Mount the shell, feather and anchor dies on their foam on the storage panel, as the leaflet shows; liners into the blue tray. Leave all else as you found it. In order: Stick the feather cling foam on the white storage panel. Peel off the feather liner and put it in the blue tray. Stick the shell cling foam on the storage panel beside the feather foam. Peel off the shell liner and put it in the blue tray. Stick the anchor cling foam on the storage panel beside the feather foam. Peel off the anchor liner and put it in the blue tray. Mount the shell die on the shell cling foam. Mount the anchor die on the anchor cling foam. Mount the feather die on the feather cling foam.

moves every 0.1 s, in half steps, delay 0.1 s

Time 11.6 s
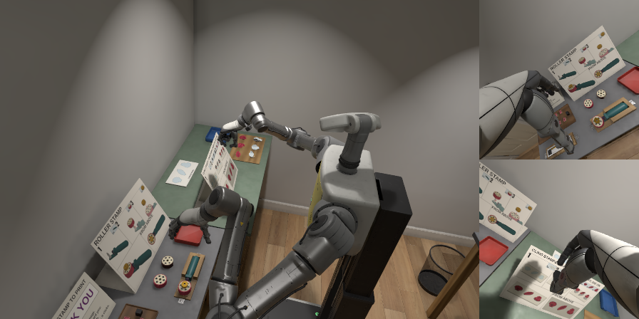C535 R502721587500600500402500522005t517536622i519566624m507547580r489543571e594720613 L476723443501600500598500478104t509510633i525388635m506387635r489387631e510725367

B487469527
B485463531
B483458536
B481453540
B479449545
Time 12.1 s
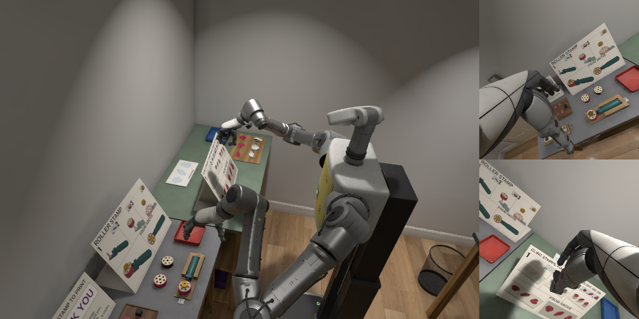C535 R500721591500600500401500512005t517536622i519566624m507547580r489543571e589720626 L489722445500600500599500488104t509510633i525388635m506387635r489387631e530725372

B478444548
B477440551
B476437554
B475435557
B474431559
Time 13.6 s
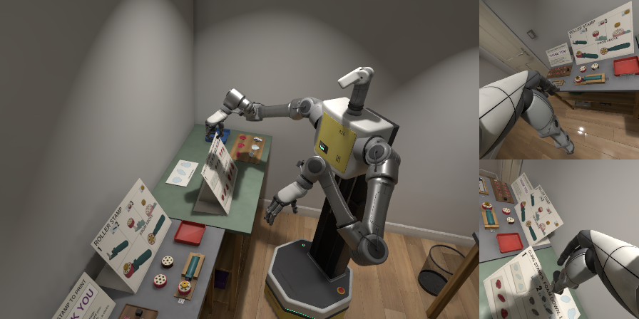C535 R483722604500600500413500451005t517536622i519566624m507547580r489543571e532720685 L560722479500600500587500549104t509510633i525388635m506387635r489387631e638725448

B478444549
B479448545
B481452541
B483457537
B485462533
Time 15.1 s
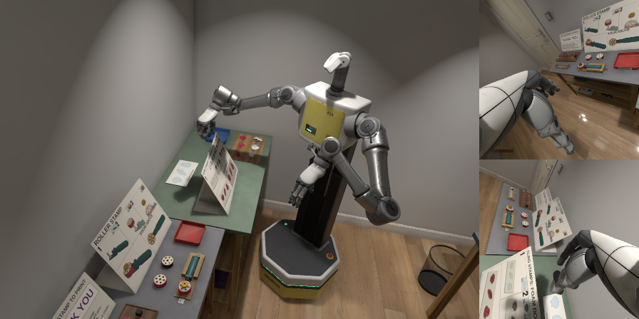C535 R475722605500600500428500430005t517536622i519566624m507547580r489543571e503720696 L581722504500600500572500570104t509510633i525388635m506387635r489387631e663725491

hold
R500498500499500503500
R494494496498500507500e497492503
R485490495500498515500e496482510
R476486494499496524500e496474517
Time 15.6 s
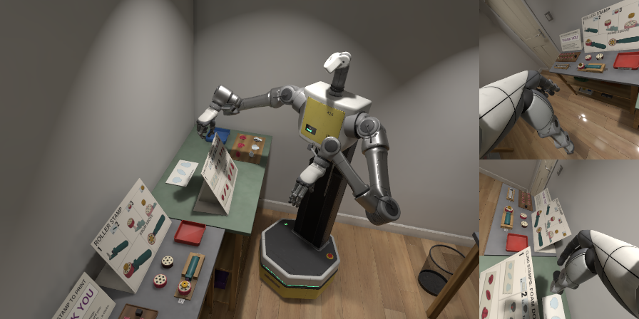C535 R473721605497600500428497430005t517536622i519566624m507547580r489543571e503718697 L581722505500600500572500569104t509510633i525388635m506387635r489387631e663725491

R469480493499492535500e497468525
R466474490498488544500e497458531
R467470487499484552500e498446538
R472466483502476559500e500438543
R483462479509466565500e501434540
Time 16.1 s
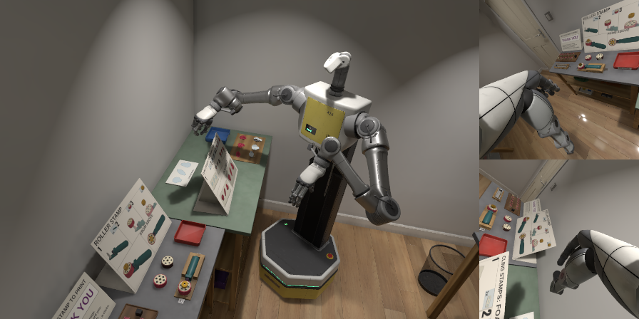C535 R464716603466594498438476425005t517536622i519566624m507547580r489543571e502709704 L581722505500600500572500569104t509510633i525388635m506387635r489387631e663725491

R499462470514452572500e505428539
R521468460521440575500e505426535
R546484458528430577500e507424529
R572506465537420578500e513420532
R595536479547414574500e516416535
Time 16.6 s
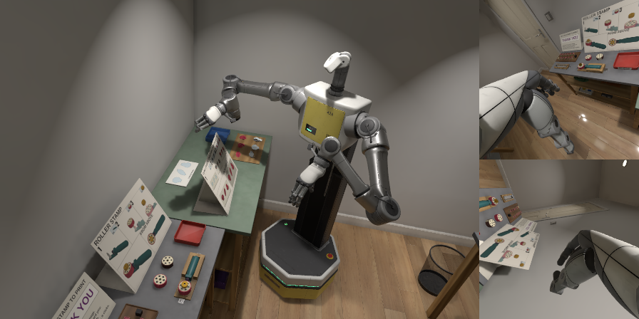C535 R465707592418553480506472404005t517536622i519566624m507547580r489543571e504686715 L581722505500600500572500569104t509510633i525388635m506387635r489387631e663725491

R614568504555408568500e523412532
R626602536564404563500e528408532
R631628575572402556500e533406528
R631646618576402545500e537408524
R624648662580404533500
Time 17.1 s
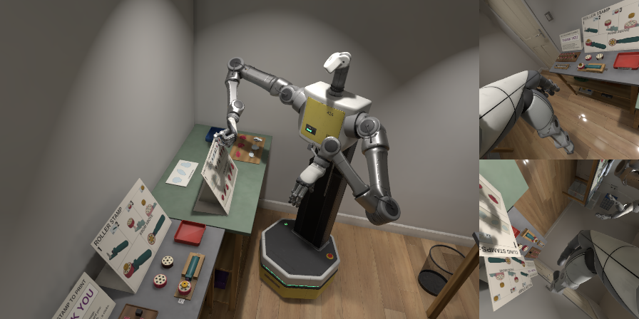C535 R492725596427529438569535436005t517536622i519566624m507547580r489543571e510668722 L581722505500600500572500569104t509510633i525388635m506387635r489387631e663725491

R613640705582408523500
R600624740587416513500
R590594755585422503500e548428513
R579562759583430497500e548438513
R569532750577440493500e546448512
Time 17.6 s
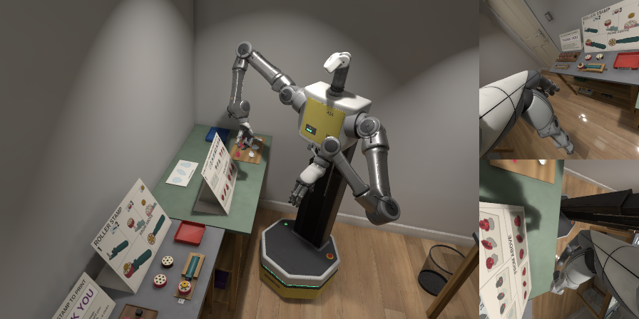C535 R523760647475568431572561534005t517536622i519566624m507547580r489543571e522645727 L581722505500600500572500569104t509510633i525388635m506387635r489387631e663725491

R562506732573450488500e539454506
R554486707565458485500e536462503
R547474677558466483500e529470503
R538468644548474485500e525478503
R530470609537482490500e518486502
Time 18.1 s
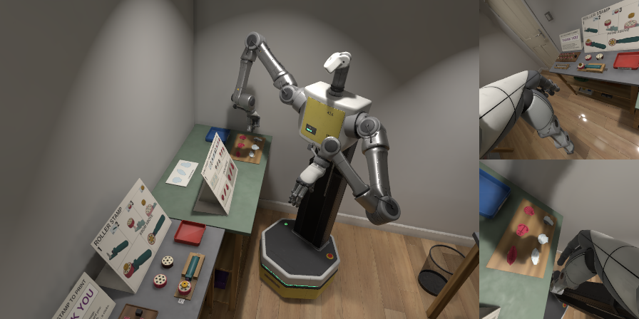C535 R539763705505597474548520585005t517536622i519566624m507547580r489543571e534632728 L581722505500600500572500569104t509510633i525388635m506387635r489387631e663725491

R522476571525488492500e511492500
R513484538516492496500e503498501
hold
hold
hold
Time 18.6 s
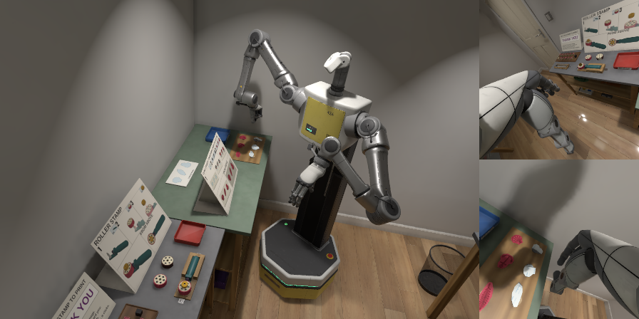C535 R544758723512599494539500592005t517536622i519566624m507547580r489543571e538629729 L581722505500600500572500569104t509510633i525388635m506387635r489387631e663725491

hold
hold
R506516500
R508536499
R507564497
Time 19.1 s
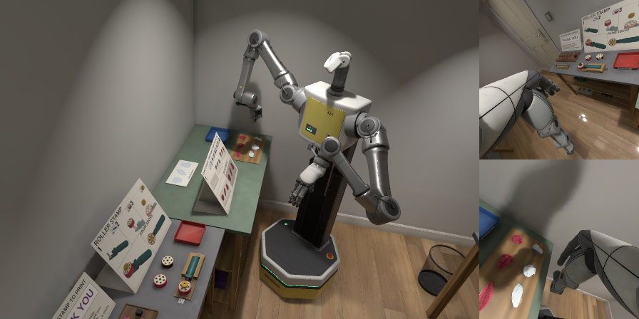C535 R544760723512599495539500592005t517536622i519566624m507547580r489543571e534633729 L581722505500600500572500569104t509510633i525388635m506387635r489387631e663725491

R509584496
R512602497499502498500
R514610497
R516610496
R516606496498500501500
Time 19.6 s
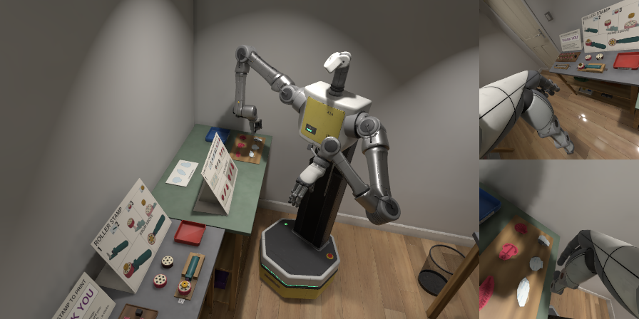C535 R546785722513599494540500592005t517536622i519566624m507547580r489543571e517660728 L581722505500600500572500569104t509510633i525388635m506387635r489387631e663725491

R512596497
R509584496
R506564498
R504544499
R502520499
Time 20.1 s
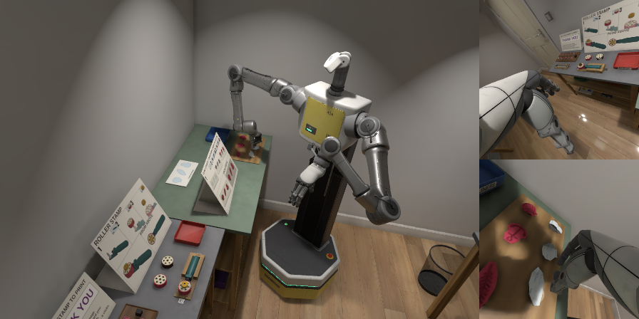C535 R548807721513599493540501592005t517536622i519566624m507547580r489543571e512681725 L581722505500600500572500569104t509510633i525388635m506387635r489387631e663725491

R504504500
R503498501
hold
R499500503
R488508507e493502492
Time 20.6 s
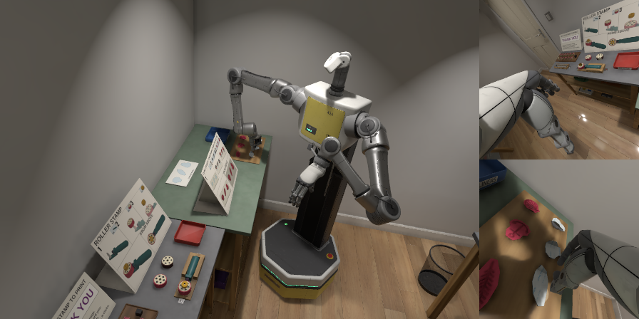C535 R548809721513599493540501592005t517536622i519566624m507547580r489543571e511682725 L581722505500600500572500569104t509510633i525388635m506387635r489387631e663725491

R477518511
R476524510
R486524508
R494524502500498500500
R501524497
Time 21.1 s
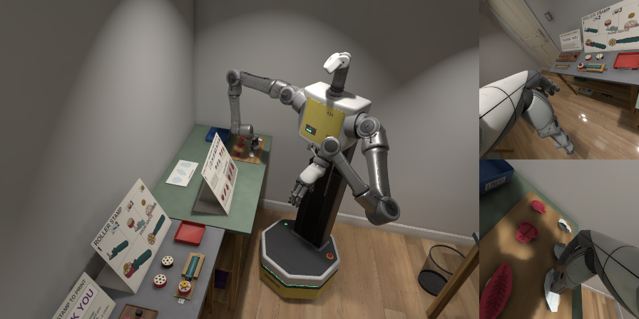C535 R544814723513599493540501592005t517536622i519566624m507547580r489543571e510686723 L581722505500600500572500569104t509510633i525388635m506387635r489387631e663725490

R503514497
hold
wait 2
Rt500502500i500497500
Rt500504500i500495500
hold
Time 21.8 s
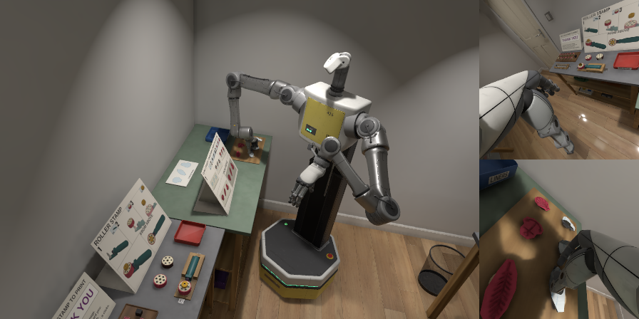C535 R544817723513599493539501592004t517536622i519565624m507547580r489543571e510688723 L581722505500600500572500570104t509510633i525388635m506387635r489387631e663725490

Rt501504500i501495500
Rt501504500i501495500
Rt501504501i501495500
Rt500504501i500496500
Rt500500499i500499499r500500499
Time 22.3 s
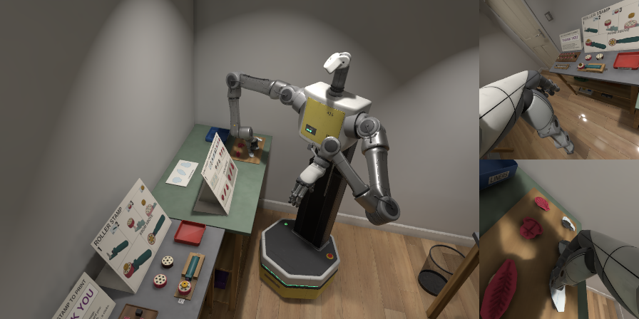C535 R544817723513599493539501592000t518542622i520558624m507547580r489543571e510688723 L581722505500600500572500569104t509510633i525388635m506387635r489387631e663725490

Rm500500499
Rt500500499m500500498r500500498
Rt500501500
Ri500499500
Rt500502500
